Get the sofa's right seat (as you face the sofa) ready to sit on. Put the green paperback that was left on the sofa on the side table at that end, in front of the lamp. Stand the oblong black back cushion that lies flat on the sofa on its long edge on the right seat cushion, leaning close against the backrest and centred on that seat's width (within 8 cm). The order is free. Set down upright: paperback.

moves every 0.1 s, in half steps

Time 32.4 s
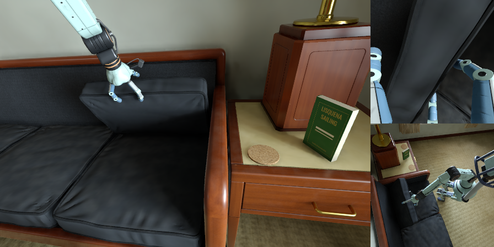C530 R438568435511590541485542411128t500394633i547527647m452529646e432457340

Rt500495496
hold
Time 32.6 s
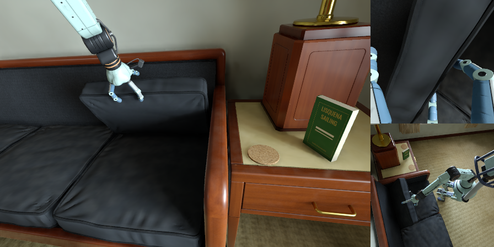C530 R438568435511590541485542411130t500391630i547527647m452529646e432457340

R504496511503500499500t500501500
R507488530510500498500t500501500
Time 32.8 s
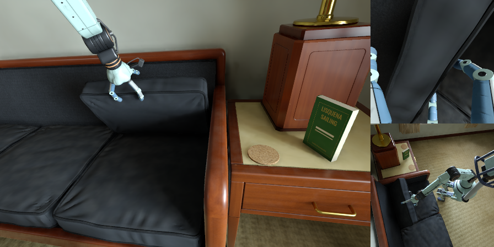C530 R439568436512590543485544411130t500392630i547527647m452529646e432457340

R510482547516502499500t500501500
R511478559521502497500t500501501
